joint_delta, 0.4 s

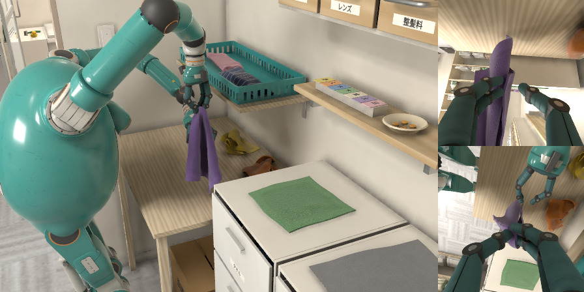R joints 143 51 -121 107 133 -66 39, 399 -102 332, 0 -3 -100, 94 33 -1, 0, tips 0 -6 143, 12 6 145, -12 8 146. L joints 83 51 -91 99 -35 22 19, 441 -45 167, 0 -85 -53, 100 0 -1, 24, tips 0 21 146, 12 -21 147, -12 -20 147. Torso joints 484. Base. Camera -68 -1414 868, 34 83 -43, 92 -39 -3

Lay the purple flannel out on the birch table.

Rt500510495i500492496m500489495 L503481491496493481505500t500500500i500500500m500500500 B500500500
